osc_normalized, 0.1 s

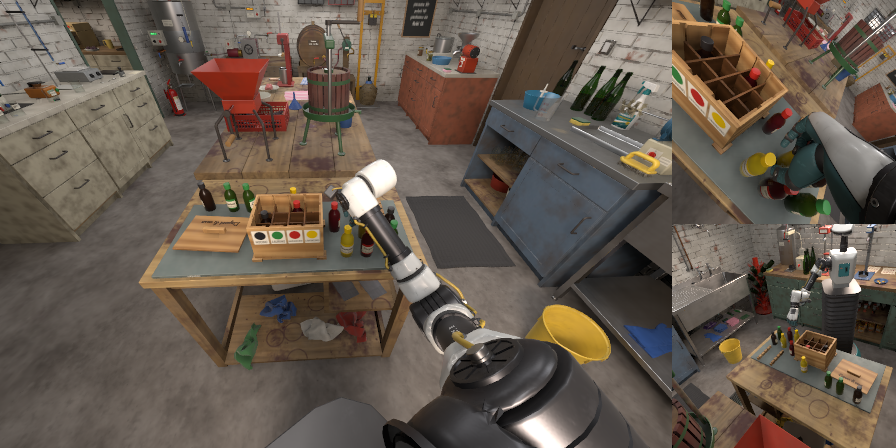R 520 -414 174, 0 0 -100, 96 -27 0, 18, tips 15 23 124, 15 70 126, 6 43 74, -10 40 66, -21 39 59. Base. Head -35 40. Camera 77 -53 664, 61 -43 -67, -57 -82 2

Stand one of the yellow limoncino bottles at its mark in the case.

[0.000, -0.004, -0.032, 0.000, 0.000, 0.000, 0.61, 0.000, 0.000, 0.000, 0.000, 0.000, 0.000, 0.000, 0.000, 0.000, 0.000, 0.000, 0.000, 0.000, 0.000, 0.000, 0.000, 0.000, 0.000, 0.000, 0.000]
